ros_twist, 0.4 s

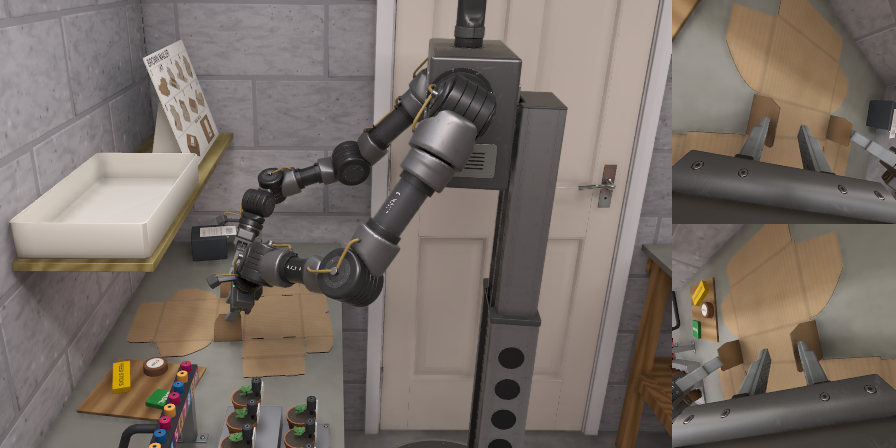R 617 -75 87, 25 53 -81, 21 -85 -49, 39. L 572 110 82, 46 -37 -81, 18 -85 49, 41. Camera 141 1475 871, 11 -92 -37, -99 -13 1

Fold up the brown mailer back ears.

right_twist: {linear: {x: -0.011, y: 0.064, z: -0.054}, angular: {x: 0.00, y: 0.00, z: 0.00}}
right_gripper: {position: 0.040}
left_twist: {linear: {x: 0.017, y: -0.060, z: -0.052}, angular: {x: 0.00, y: 0.00, z: 0.00}}
left_gripper: {position: 0.040}
